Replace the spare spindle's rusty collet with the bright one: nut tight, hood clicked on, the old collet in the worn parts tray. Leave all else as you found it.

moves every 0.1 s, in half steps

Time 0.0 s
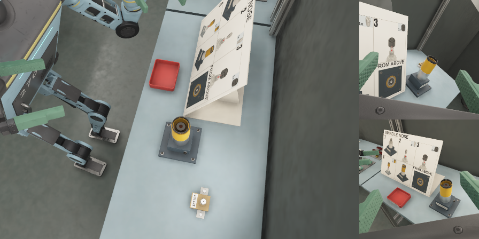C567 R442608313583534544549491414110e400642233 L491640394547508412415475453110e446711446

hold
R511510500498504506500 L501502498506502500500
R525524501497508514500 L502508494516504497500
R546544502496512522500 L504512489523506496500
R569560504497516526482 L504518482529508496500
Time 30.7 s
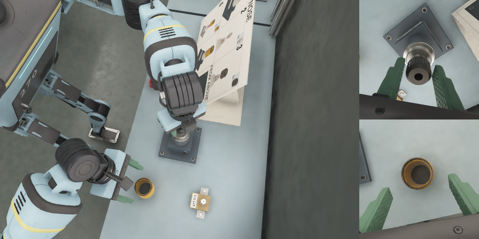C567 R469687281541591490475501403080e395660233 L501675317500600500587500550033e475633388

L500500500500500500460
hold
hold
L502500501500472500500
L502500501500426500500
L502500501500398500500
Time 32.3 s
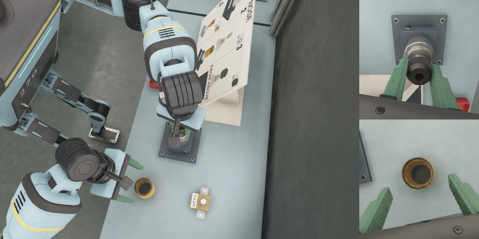C567 R469687281541591490475501403080e395660233 L501675318500600501405500532031e474634388

L501500496499388502500
L503498497500388500500
L503498497500390500500
L503498497498390499500
L503498497498388499500
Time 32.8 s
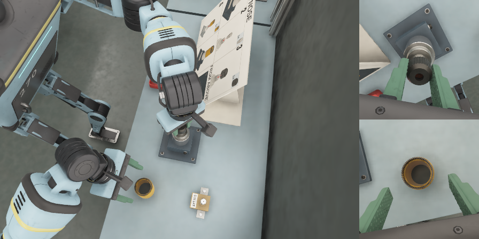C567 R469687281541591490475501403080e395660233 L501675317500600501424500435031e474634388

L503498497498388499500
L505498498498388499500
L505498498500388500500
L505498498500388500500
L505498498498388499500
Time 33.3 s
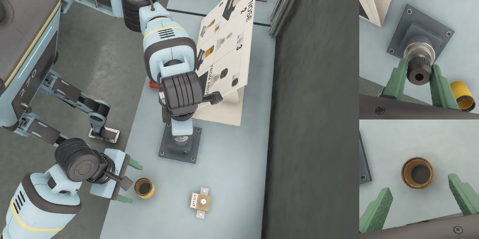C567 R469687281541591490475501403080e395660233 L501675317500600500517500401031e474635387

L504498500500388500500
L504498500500388500500
L504498500500390500500
L504498500500390500500
L504498500500388500500
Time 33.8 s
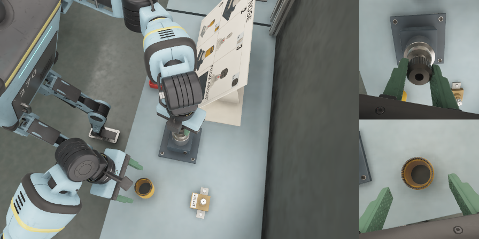C567 R469687281541591490475501403080e395660233 L501675317500600500593500463031e474635387

L504498501500416500500
L504498501500462500500
L504498501500490500500
hold
L500500500
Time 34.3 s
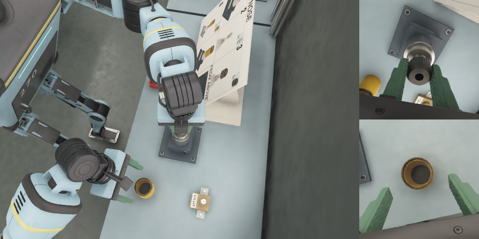C567 R469687281541591490475501403080e395660233 L501675317500600500600500500031e474635387

hold
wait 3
L500500500500500500516
hold
hold
hold
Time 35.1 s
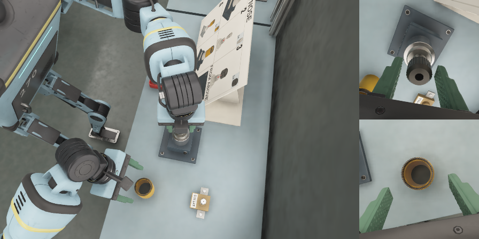C567 R469687281541591490475501403080e395660233 L501675317500600500600500500047e474635387

L502500501500522500500
L502500501500564500500
L502498501500598500500
L502498501500610500500
L500500500500610500500
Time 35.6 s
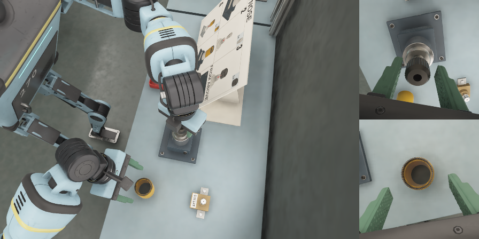C567 R469687281541591490475501403080e395660233 L502674317500600500575500434047e474635387

L498500499498610499500
L500500500498612499500
L502500501501612498500
L501500498501610498500
L499500497500610500500
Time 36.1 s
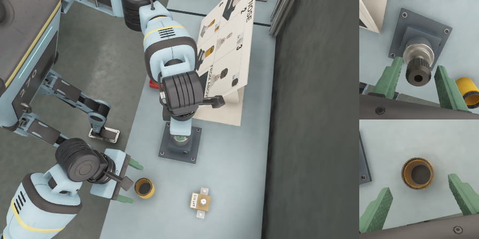C567 R469687281541591490475501403080e395660233 L502674317500600500483500401047e474634388

L500500500500612500500
L500500500500612500500
L500500500500610500500
L500500500498610499500
L500500500498612499500
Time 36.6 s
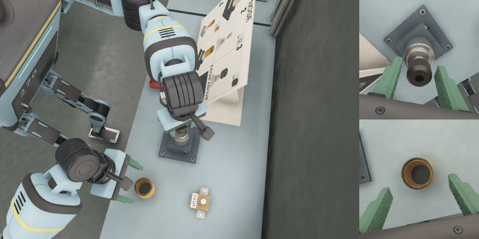C567 R469687281541591490475501403080e395660233 L502674317500600500407500464047e474633388

L499500502500612500500
L500500500501610498500
L500500500501610498500
L500500500500610500500
L500500500500612500500
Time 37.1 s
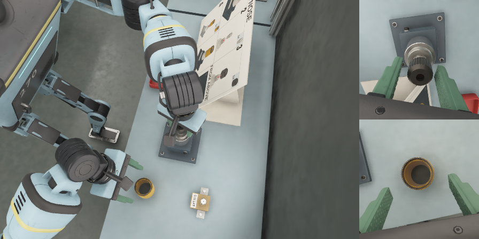C567 R469687281541591490475501403080e395660233 L501675317500600500421500561047e474633388

L500500500500612500500
L500500500500610500500
L500500500500610500500
L500500500500612500500
L500500500500612500500
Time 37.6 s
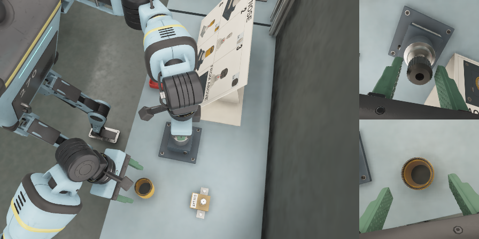C567 R469687281541591490475501403080e395660233 L502675317500600500512500599047e474633388

L500500500500610500500
L500500500498610499500
L500500500498612499500
L500500500501590498500
L500500500501546498500
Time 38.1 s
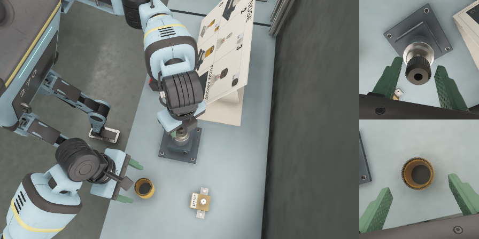C567 R469687281541591490475501403080e395660233 L501675317500600500586500552047e474633388

L500500500500514500500
L500500500
L500500500500500500460
L500500500500498500460
L500500500500498500460
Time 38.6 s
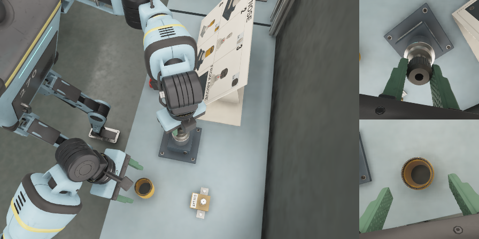C567 R469687281541591490475501403080e395660233 L501675317500600500587500550031e475633388

hold
L502500501500480500500
L502500501500442500500
L502498501500410500500
L502498501502398501500
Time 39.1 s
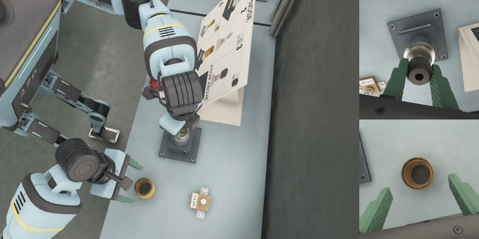C567 R469687281541591490475501403080e395660233 L501675317500600500554500584031e475633388

L502498501500396500500
L502498501500396500500
L500498500500396500500
L501498498500396500500
L501498498499396502500
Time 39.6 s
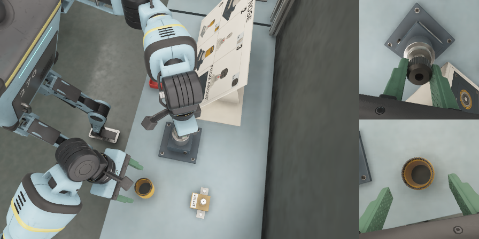C567 R469687281541591490475501403080e395660233 L501674317500600500462500593031e474633388

L501498498500396500500
L501496498500396500500
L501496498500396500500
L501496498500396500500
L501496498500396500500e498506499
